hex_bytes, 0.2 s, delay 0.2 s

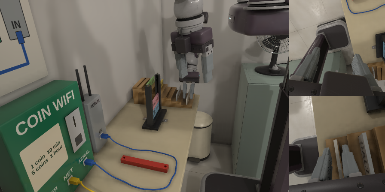R 186 438 935, -17 86 -49, -95 0 32, 24. L 126 188 542, 14 99 8, -69 4 73, 68. Camera 483, -3 41 91, 100 7 0

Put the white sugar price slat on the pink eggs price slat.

800800800800800800FFF80080080080080080046D
